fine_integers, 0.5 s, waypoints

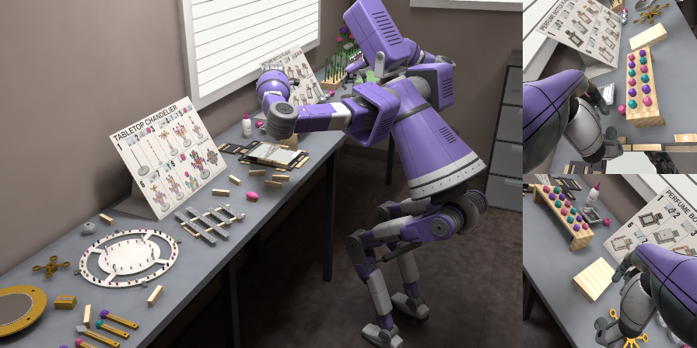R 471 -230 153, 0 0 -100, 70 71 0, 39, tips 15 10 116, 15 84 117, 6 43 74, -10 40 66. L 468 230 153, 0 -1 -100, -71 71 -1, 11, tips 18 -28 106, 18 -65 108, 7 -43 74, -10 -40 66. Base. Camera -886 1522 827, 67 -59 -45, -67 -74 -3
47104,-22970,15296,11970,29036,15,3897,1528,963,11569,1536,8378,11686,601,4341,7397,-1027,4040,6588,46780,22983,15275,-11974,29023,-104,1093,1768,-2831,10626,1766,-6506,10794,652,-4342,7391,-987,-4025,6588,0,0,0

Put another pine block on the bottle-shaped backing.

47075,-22939,15326,11968,29026,10,3901,1523,957,11568,1571,8334,11633,603,4353,7383,-1029,4039,6597,46753,23010,15284,-11972,29020,-115,1113,1763,-2753,10631,1738,-6572,10780,651,-4358,7386,-985,-4025,6598,-4812,6933,553
